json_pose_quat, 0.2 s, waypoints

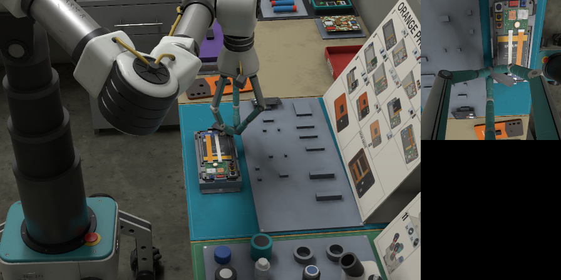R 450 -144 53, 0 0 -100, -86 51 0, 10, tips 0 -7 197, 13 4 199, -13 5 199. Base. Camera 343 -1325 958, 3 78 -62, 100 -5 0
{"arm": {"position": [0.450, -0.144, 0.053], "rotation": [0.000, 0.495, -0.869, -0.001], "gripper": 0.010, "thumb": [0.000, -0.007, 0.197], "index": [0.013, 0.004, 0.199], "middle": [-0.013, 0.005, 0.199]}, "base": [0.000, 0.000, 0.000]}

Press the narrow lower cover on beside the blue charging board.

{"arm": {"position": [0.432, -0.128, 0.048], "rotation": [0.000, 0.674, -0.739, -0.002], "gripper": 0.000, "thumb": [0.000, -0.007, 0.198], "index": [0.005, 0.003, 0.197], "middle": [-0.006, 0.003, 0.197]}}
